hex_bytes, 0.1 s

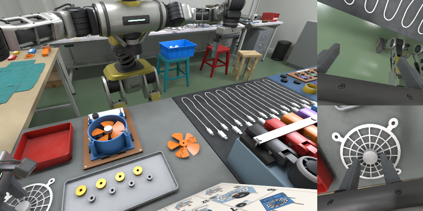R -323 390 144, 0 100 1, 36 1 -93, 38. L 318 251 763, 0 100 0, -88 0 -47, 110. Base. Camera 1223, 0 60 80, 100 0 0

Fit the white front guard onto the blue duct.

80A803846800800800A7F800800800800800800000800800800
